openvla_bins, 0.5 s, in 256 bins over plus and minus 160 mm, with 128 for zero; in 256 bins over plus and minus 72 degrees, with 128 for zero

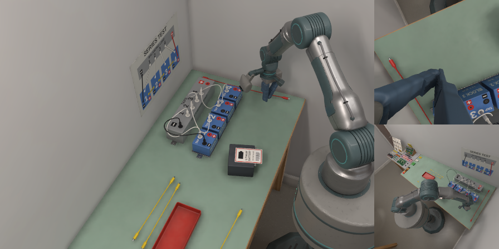R 373 -126 1864, 6 72 70, -91 33 -26, 0. Camera 1447, -7 -66 -75

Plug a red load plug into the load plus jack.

188 94 177 151 102 70 0
